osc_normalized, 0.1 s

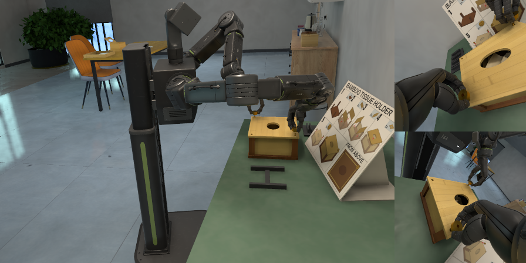R 485 -258 127, 0 0 -100, -34 94 0, 16, tips 13 26 104, 20 55 105, 5 52 105, -9 36 47, -18 35 42. L 375 -32 126, 0 0 -100, -100 -8 0, 17, tips 13 -25 104, 20 -55 105, 6 -53 105, -9 -36 47, -18 -35 43. Base. Camera 112 -1396 592, 1 93 -37, 100 -3 -6

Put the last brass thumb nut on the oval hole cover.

[0.003, 0.000, -0.007, 0.000, 0.000, 0.000, 0.98, 0.000, 0.000, 0.000, 0.000, 0.000, 0.000, 0.000, 0.000, 0.000, 0.000, 0.000, 0.000, 0.000, 0.000, 0.000, -0.002, 0.003, -0.006, 0.000, 0.000, 0.000, 0.96, 0.000, 0.000, 0.000, 0.000, 0.000, 0.000, 0.000, 0.000, 0.000, 0.000, 0.000, 0.000, 0.000, 0.000, 0.000, 0.000, 0.000, 0.000]
